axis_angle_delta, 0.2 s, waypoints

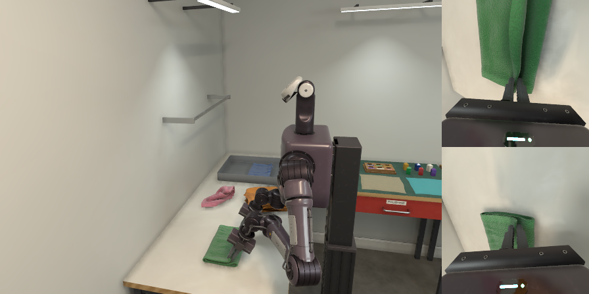R 330 -116 837, 48 -1 -88, -88 0 -48, 6. L 333 115 837, 48 0 -88, -88 1 -48, 6. Base. Camera 52 1254 1713, 25 -92 -31, -97 -25 -4

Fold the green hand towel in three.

right position: -0.3 0.0 0.1; rotation: 0.00 1.00 0.00 2.2; gripper: 2.2
left position: -0.3 0.0 0.1; rotation: 0.00 1.00 0.01 2.3; gripper: 2.2
base: 0.0 0.0 0.0
